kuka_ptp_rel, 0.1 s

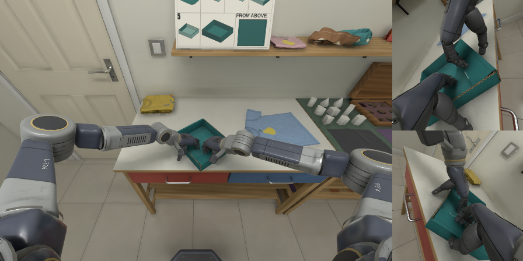R joints 40 73 -105 92 51 -39 31, 524 -67 854, 5 3 -100, 80 60 6, 40, tips 15 21 124, 21 75 125, 4 77 125, -12 77 122, -27 80 109. L joints 23 83 -119 70 99 -23 -8, 566 37 817, 0 0 -100, -61 79 0, 96, tips 15 12 123, 21 -106 124, 4 -106 125, -12 -106 122, -28 -104 102. Torso joints 582. Base. Head 0 46. Camera 110 1 1445, 70 0 -72, 0 -100 0

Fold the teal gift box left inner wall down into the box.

R: PTP_REL {A1 -0.04, A2 -0.20, A3 -0.17, A4 -0.14, A5 -0.29, A6 0.16, A7 0.13}
R: GRIP(16.7)
R: SET_middle({middle_x -0.4, middle_y -1.5, middle_z 0.1})
R: SET_little({little_x 0.0, little_y -1.9, little_z 0.0})
L: PTP_REL {A1 0.00, A2 -0.01, A3 0.03, A4 -0.02, A5 0.03, A6 -0.03, A7 -0.05}
L: SET_middle({middle_x -0.7, middle_y -0.1, middle_z -1.5})
